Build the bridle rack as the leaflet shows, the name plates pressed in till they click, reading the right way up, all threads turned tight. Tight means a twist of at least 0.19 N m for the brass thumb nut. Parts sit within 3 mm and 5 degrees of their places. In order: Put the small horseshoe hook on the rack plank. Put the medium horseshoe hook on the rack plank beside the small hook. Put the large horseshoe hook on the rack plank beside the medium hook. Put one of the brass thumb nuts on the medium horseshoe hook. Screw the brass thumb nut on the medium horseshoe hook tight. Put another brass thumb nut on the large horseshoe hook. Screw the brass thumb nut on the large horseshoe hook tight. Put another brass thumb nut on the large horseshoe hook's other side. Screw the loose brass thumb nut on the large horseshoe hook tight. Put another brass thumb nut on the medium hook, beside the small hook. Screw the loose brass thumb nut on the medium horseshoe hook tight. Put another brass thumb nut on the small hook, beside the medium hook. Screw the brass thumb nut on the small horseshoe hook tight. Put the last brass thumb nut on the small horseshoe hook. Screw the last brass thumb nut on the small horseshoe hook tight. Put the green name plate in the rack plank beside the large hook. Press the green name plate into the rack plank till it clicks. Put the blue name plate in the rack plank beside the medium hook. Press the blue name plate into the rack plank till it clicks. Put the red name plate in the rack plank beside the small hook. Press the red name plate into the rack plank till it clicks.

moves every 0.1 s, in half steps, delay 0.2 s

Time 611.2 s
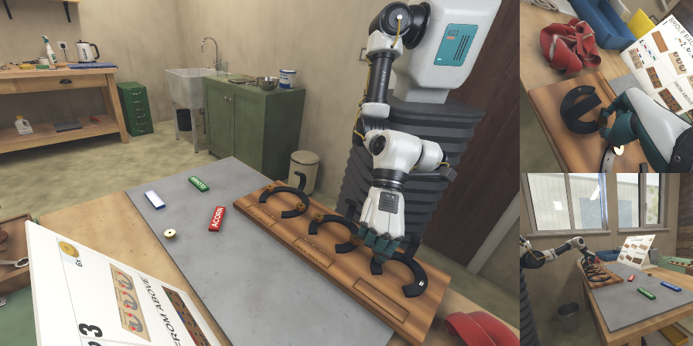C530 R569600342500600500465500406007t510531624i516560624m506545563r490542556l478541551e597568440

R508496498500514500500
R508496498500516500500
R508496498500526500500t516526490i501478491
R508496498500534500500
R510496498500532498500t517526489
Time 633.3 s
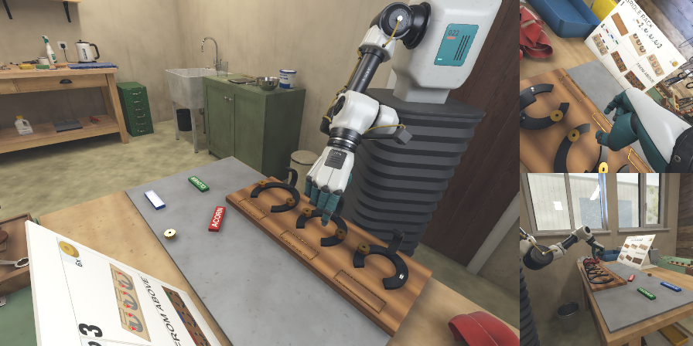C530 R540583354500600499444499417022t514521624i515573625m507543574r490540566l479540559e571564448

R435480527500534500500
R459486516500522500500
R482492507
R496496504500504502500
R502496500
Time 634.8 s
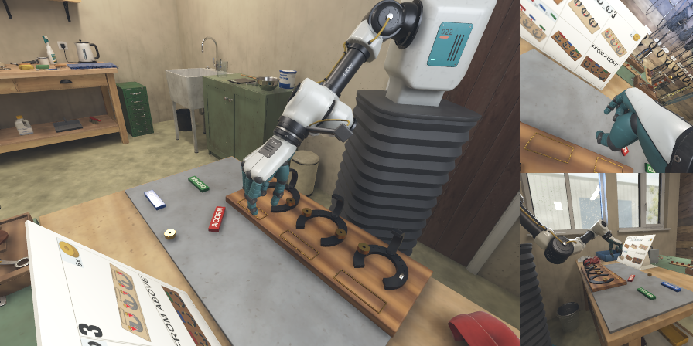C530 R505579349499600500421499439022t514521624i515573625m507543574r490540566l479540559e545558440

B513487499
hold
hold
hold
hold
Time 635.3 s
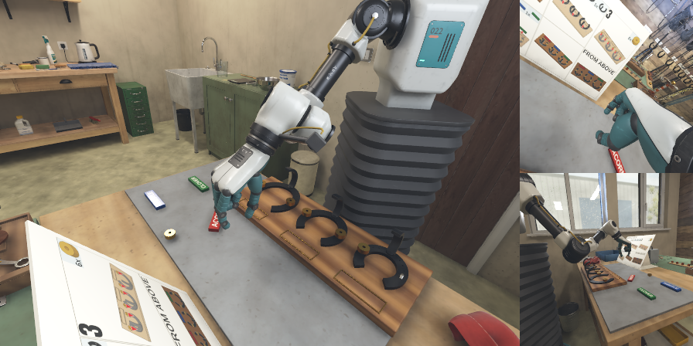C530 R496578342499600500421499439022t514521624i515573625m507543574r490540566l479540559e533558432

hold
hold
hold
hold
hold
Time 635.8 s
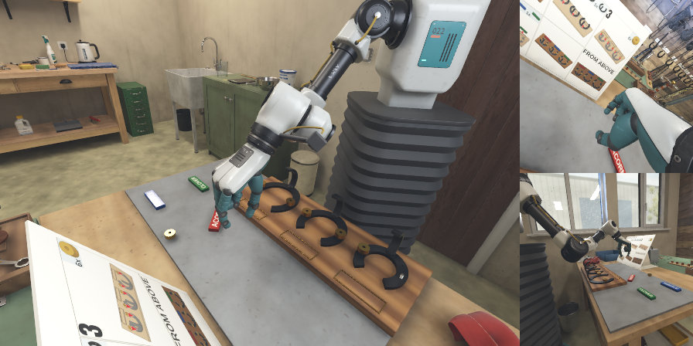C530 R495579342499600500421499439022t514521624i515573625m507543574r490540566l479540559e533558431

hold
hold
R484502507500508500500
R463506516500518500500
R429512529500534500500
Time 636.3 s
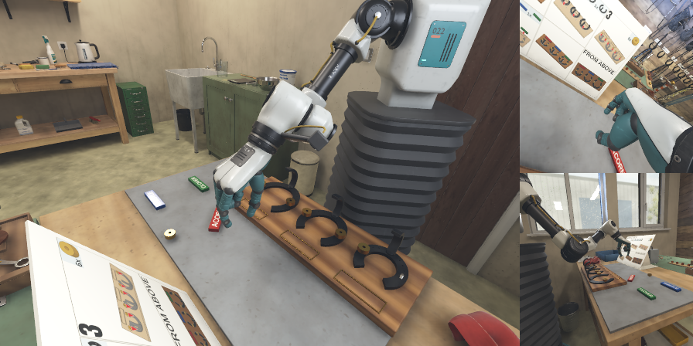C530 R496578342499600500421499439022t514521624i515573625m507543574r490540566l479540559e534558431

R402518539500548500500
R384522544500556500500
R382524546500558500500
R386526544500556500500
R394530543500554500500
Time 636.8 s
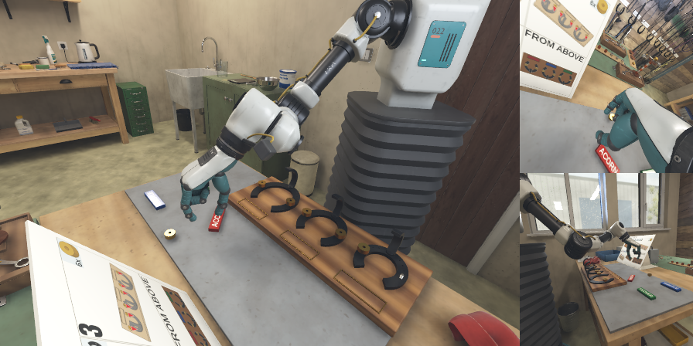C530 R475583350500600500405500469022t514521624i515573625m507543574r490540566l479540559e527553433

R416534534500542500500
R443538525502530502500
R469534515500516502500
R490528508500508502500
R500516502
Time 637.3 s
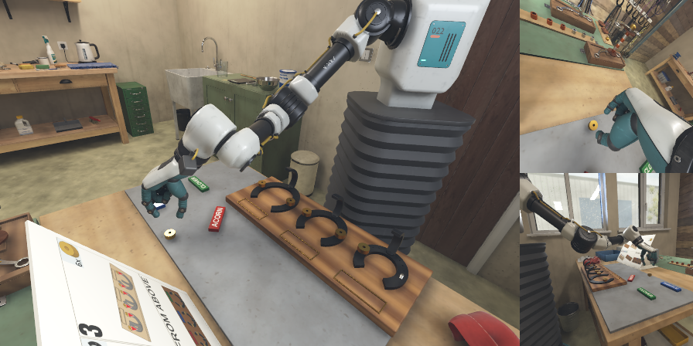C530 R454592358501600500400501503022t514521624i515573625m507543574r490540566l479540559e524548426

R504508500
hold
hold
R502496502
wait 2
R502508504
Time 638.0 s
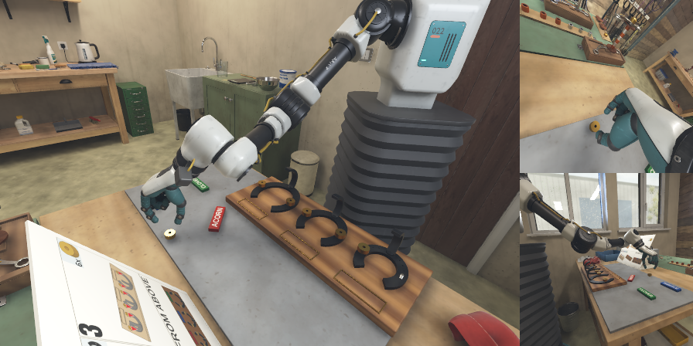C530 R453595358500600500400500505022t514521624i515573625m507543574r490540566l479540559e525548424

R502522506
R502538506
R504544506
R504538504
R504526502500500500500
R502512502
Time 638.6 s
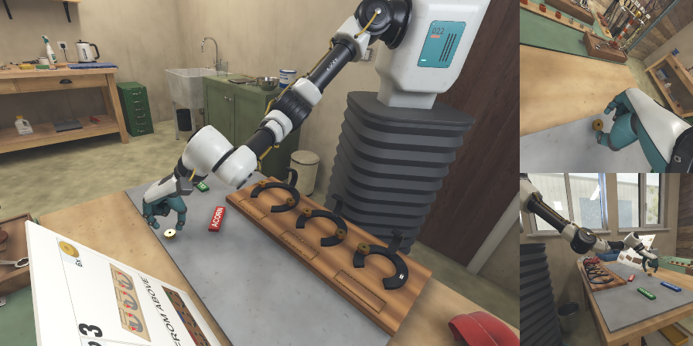C530 R453602359500600500400500505022t514521624i515573625m507543574r490540566l479540559e527549423

R502506502
hold
hold
hold
Rt501504501i500495500
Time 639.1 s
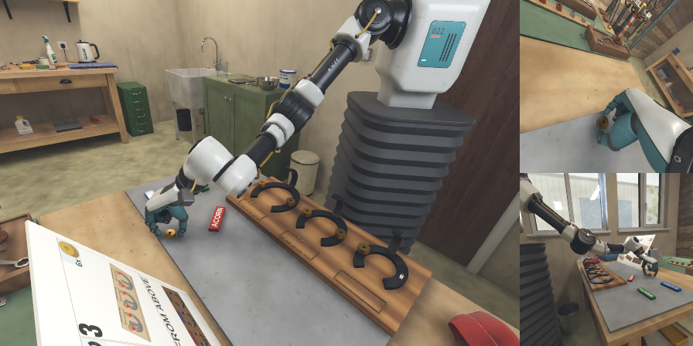C530 R453606359500600500400500505022t514521624i515573625m507543574r490540566l479540559e528550422

hold
Rt501504500i500495500
Rt500505500i500495500
Rt500505500i500495500
Ri500495500
Rt500500499i500494500
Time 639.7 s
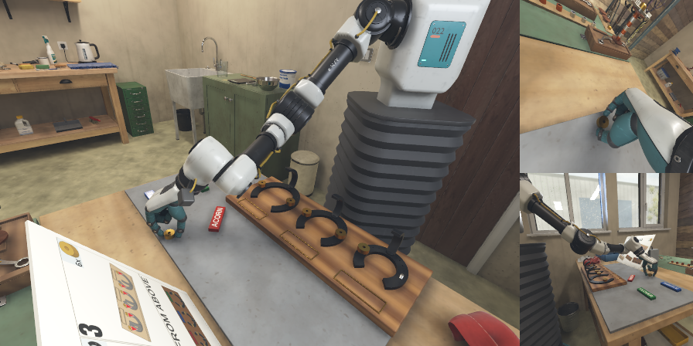C530 R453606359500600500400500505013t515527625i515566626m507543574r490540566l479540559e528550422

Rt501506498i501494498
Rt501512497i502490497m500500497r500500497l500500498
Rt501518495i502487495
R504492500m500500497r500500497l501500497
R506472500t502517495i502485495m500500497r500500497
